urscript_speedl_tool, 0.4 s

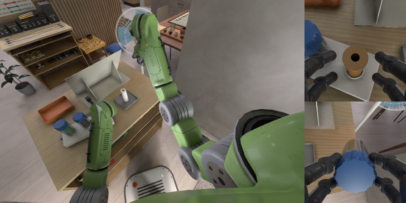R -50 371 591, -10 80 59, 71 -36 61, 37, tips 19 -26 145, 18 27 145, -18 28 145, -18 -28 145. L -318 574 341, -51 75 42, 64 0 77, 55, tips 18 36 147, 18 -36 147, -18 -35 147, -18 35 147. Base. Camera 716, 0 81 59, 100 0 0

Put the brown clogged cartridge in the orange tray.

speedl(in_tool([0.000, 0.000, 0.000, 0.00, 0.00, 0.00]), a=5) # right
rq_move(210) # right
set_thumb([0.000, 0.000, 0.000]) # right
set_index([0.000, 0.000, 0.000]) # right
set_middle([0.000, -0.003, 0.000]) # right
set_ring([0.000, 0.000, 0.000]) # right
speedl(in_tool([0.001, -0.001, 0.088, 0.00, 0.00, -0.01]), a=5) # left
rq_move(142) # left
set_thumb([0.000, 0.000, 0.000]) # left
set_index([0.000, 0.000, 0.000]) # left
set_middle([0.000, 0.000, 0.000]) # left
set_ring([0.000, 0.000, 0.000]) # left
set_base([0.000, 0.000, 0.000])
